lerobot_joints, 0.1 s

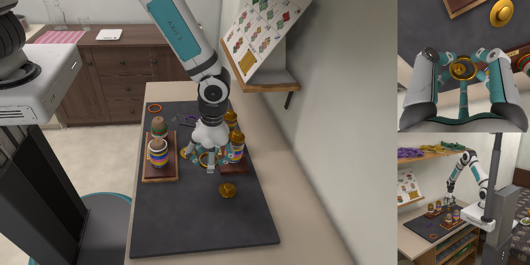R joints 14 41 105 0 33 -27, 567 -123 945, 1 0 -100, 97 23 0, 55, tips 0 -36 146, 34 -11 145, 21 29 146, -21 28 146, -35 -12 146. Torso joints 807. Base. Camera 473 -573 1464, 10 73 -67, 99 -11 3
{"j1.pos": 13.7, "j2.pos": 41.5, "j3.pos": 105.1, "j4.pos": -0.2, "j5.pos": 33.0, "j6.pos": -27.0, "grip.pos": 35, "thumb_x.pos": 0.0, "thumb_y.pos": -36.3, "thumb_z.pos": 145.8, "index_x.pos": 33.6, "index_y.pos": -11.2, "index_z.pos": 145.5, "middle_x.pos": 20.6, "middle_y.pos": 28.6, "middle_z.pos": 145.6, "ring_x.pos": -20.6, "ring_y.pos": 28.4, "ring_z.pos": 145.6, "little_x.pos": -34.7, "little_y.pos": -11.6, "little_z.pos": 146.0, "t1.pos": 807.5, "forward.pos": 0.0, "left.pos": 0.0, "turn_left.pos": 0.0}

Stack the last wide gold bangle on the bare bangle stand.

{"j1.pos": 10.4, "j2.pos": 35.7, "j3.pos": 112.8, "j4.pos": 0.1, "j5.pos": 31.5, "j6.pos": -24.0, "grip.pos": 25, "thumb_x.pos": 0.0, "thumb_y.pos": -35.4, "thumb_z.pos": 145.0, "index_x.pos": 30.6, "index_y.pos": -9.3, "index_z.pos": 144.4, "middle_x.pos": 18.4, "middle_y.pos": 25.6, "middle_z.pos": 144.7, "ring_x.pos": -19.3, "ring_y.pos": 26.2, "ring_z.pos": 144.9, "little_x.pos": -31.3, "little_y.pos": -9.8, "little_z.pos": 145.0, "t1.pos": 807.5, "forward.pos": -0.1, "left.pos": 0.0, "turn_left.pos": 0.0}
